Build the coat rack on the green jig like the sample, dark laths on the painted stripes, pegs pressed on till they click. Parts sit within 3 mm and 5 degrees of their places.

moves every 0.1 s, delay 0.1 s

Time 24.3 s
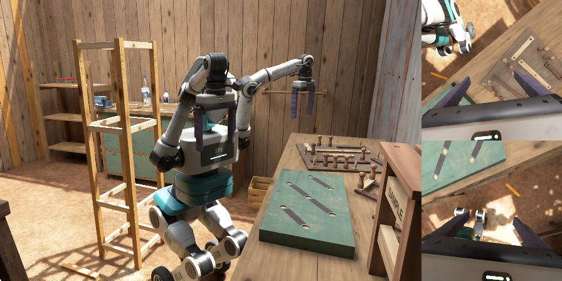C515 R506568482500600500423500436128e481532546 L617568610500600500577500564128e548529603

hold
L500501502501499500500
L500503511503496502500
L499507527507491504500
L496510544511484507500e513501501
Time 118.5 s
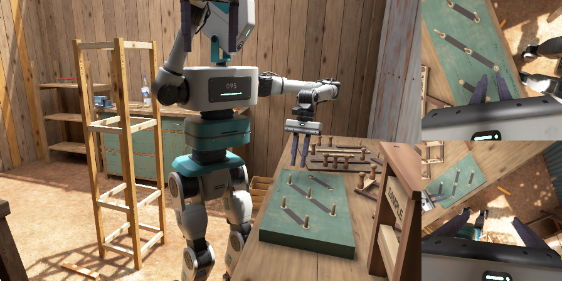C515 R502492456500600500413500450128e489456523 L588597515486596477414500551026e640532593

L558499529498473501500
L556500530498473501500
L556499531498473500500
L555500533498473499500
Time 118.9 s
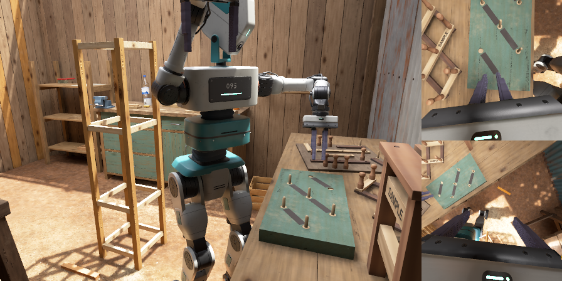C515 R502492456500600500413500450128e489456523 L610596526494595470402500518026e635529621

L554500535498473499500
L552500536498473499500e477494537
L551500537498473499500e477497531
L549500539498473499500e478498526
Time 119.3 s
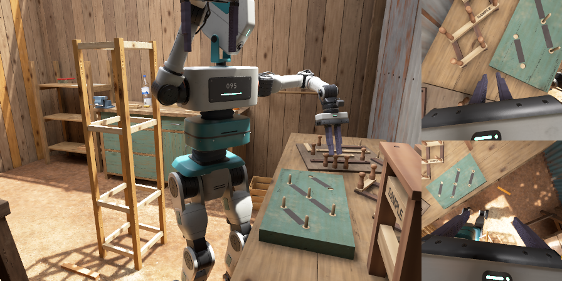C515 R502492456500600500413500450128e489456523 L637596543509594467404500473026e625525640

L548500541498473499500
L547499542498473498500
L546500544499474498500
L545500545499474498500e486498512
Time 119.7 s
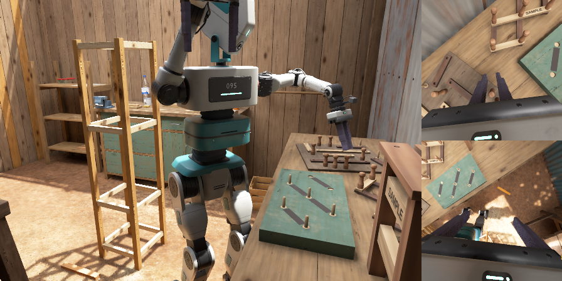C515 R502492456500600500413500450128e489456523 L658596561523593470423499436026e615523650

L543500547499473498500e487500511
L542499548499473497500e489499509
L540499550500473497500e493498505
L539499551500473497500e495500504
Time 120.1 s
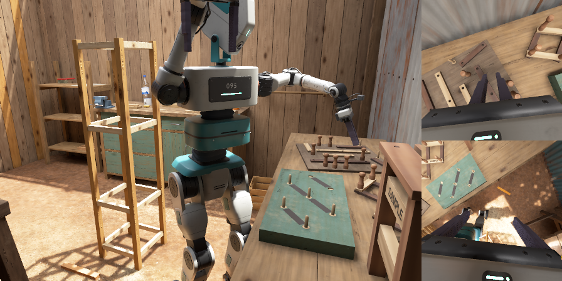C515 R502492456500600500413500450128e489456523 L677596581536591481454499411026e609522655

L537500552500473497500
L536500554500473497500
L534500556500473498500
L532499557501473498500e504502497
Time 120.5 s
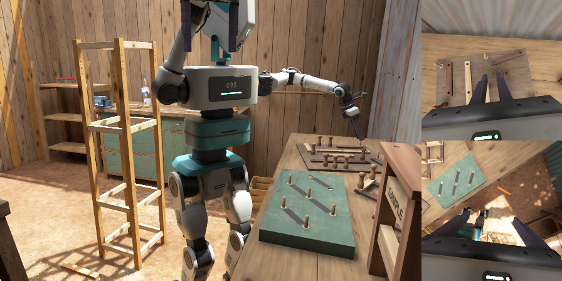C515 R502492456500600500413500450128e489456523 L691595601543590495488500401026e608522656

L530499558501473497500e507505495
L529500559501473497500
L527501559501473497500
L524504556502476498500
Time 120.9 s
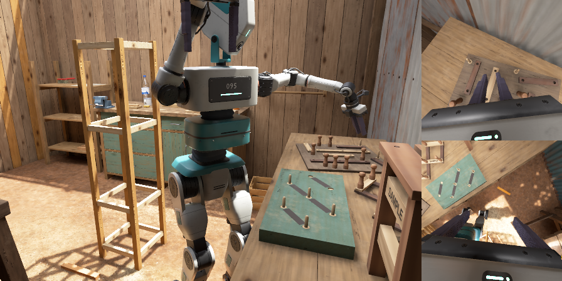C515 R502492456500600500413500450128e489456523 L706595630544588515534499406026e611523654

L520508549502479498500
L514514535502485498500
L508518520501491499500
L504514508501496499500
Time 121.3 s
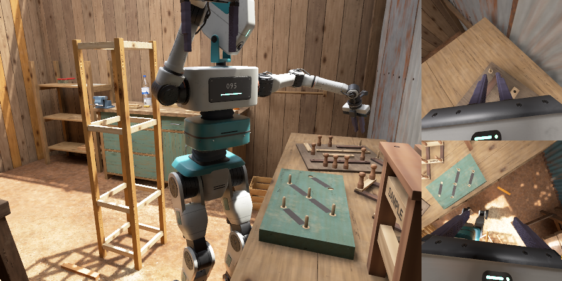C515 R502492456500600500413500450128e489456523 L714599651539587530561500421026e617523649

L501506502
L500501500
hold
L500501500
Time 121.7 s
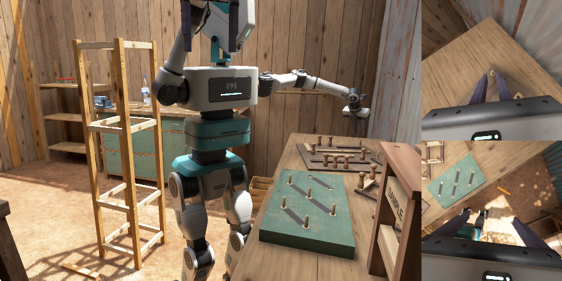C515 R502492456500600500413500450128e489456523 L715602654539586532564500423026e619524647

L503510501
L507522503
L511529506
L512529509
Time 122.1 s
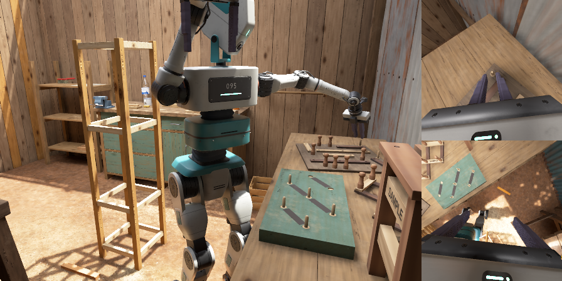C515 R502492456500600500413500450128e489456523 L717607654538586532564500423026e621525645

L510522508
L507515506
L504508503
hold
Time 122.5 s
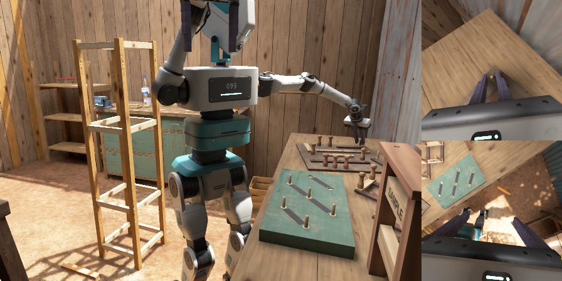C515 R502492456500600500413500450128e489456523 L721618658539586532564500423026e627528637

hold
L500500500500500500474
hold
hold
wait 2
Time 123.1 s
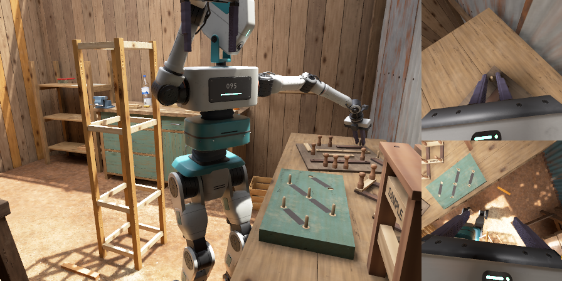C515 R502492456500600500413500450128e489456523 L721618658539586532564500423020e627528636

hold
hold
hold
L500486499
L500472495500501500500
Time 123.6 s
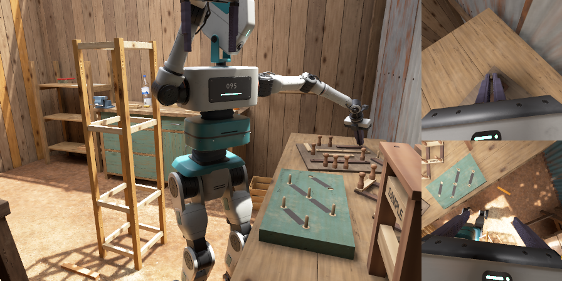C515 R502492456500600500413500450128e489456523 L721618658538586532564500423009e627528636

L499465483499504500500e488496518
L499464469500507500500e488498515
L498468454500510500500e491499510
L496474444500513500500
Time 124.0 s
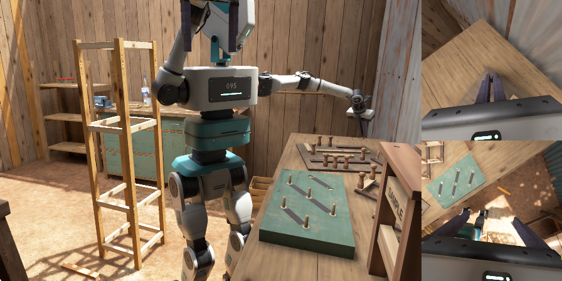C515 R502492456500600500413500450128e489456523 L721602648541586529558500419009e622526643

L493481438500514500500
L491487436500515500500
L489491436500515501500
L486494436500516501500
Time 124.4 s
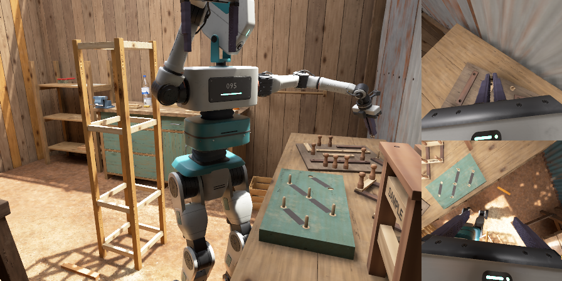C515 R502492456500600500413500450128e489456523 L719595625546586521542500409009e621525644

L483496436500516500500
L481497438499516500500
L478498439499517501500
L475499439500518501500
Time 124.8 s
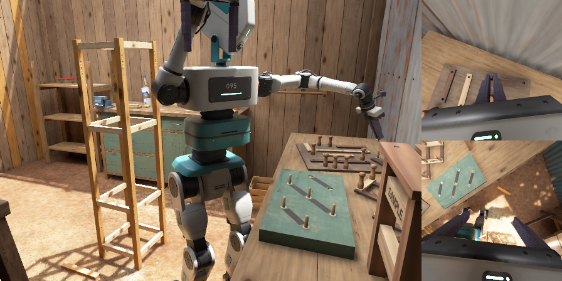C515 R502492456500600500413500450128e489456523 L711592594550586508516500401009e624525641

L471500441500517500500
L468500442499517500500
L465500444499517501500
L463501446500518501500
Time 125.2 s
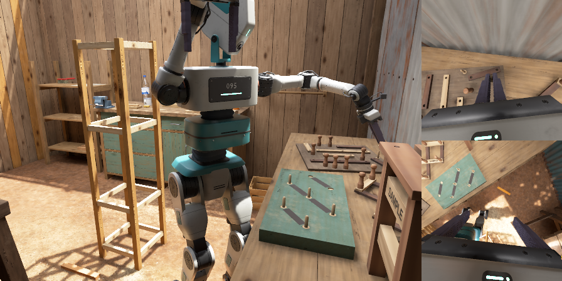C515 R502492456500600500413500450128e489456523 L698592568550586495490500401009e627525637

L460501448500518500500
L457500450500517500500
L454500453500517501500
L452500455500517501500
